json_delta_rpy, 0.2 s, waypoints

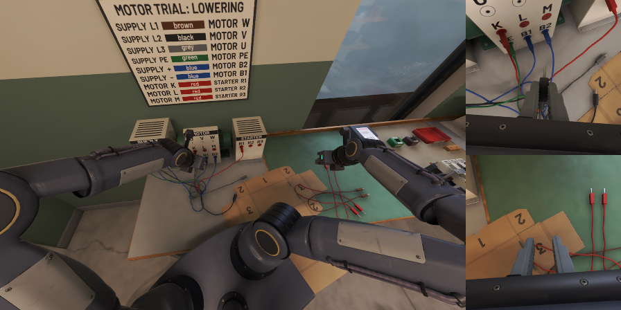R 168 -564 215, 39 -26 -88, -56 -83 0, 24. L 438 -117 206, 31 -36 -88, -76 -65 0, 11. Base. Head -31 52. Camera 35 -42 749, 53 -32 -78, -52 -85 0

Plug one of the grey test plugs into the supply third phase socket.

{"right": {"position": {"x": 0.2, "y": -0.8, "z": -0.8}}, "left": {"position": {"x": 52.2, "y": 85.3, "z": 10.0}, "rotation": {"roll": 0.3, "pitch": 0.1, "yaw": 17.3}, "grip": 0.00}, "base": {"forward": -0.1, "left": 0.1, "turn_left": 0.0}}
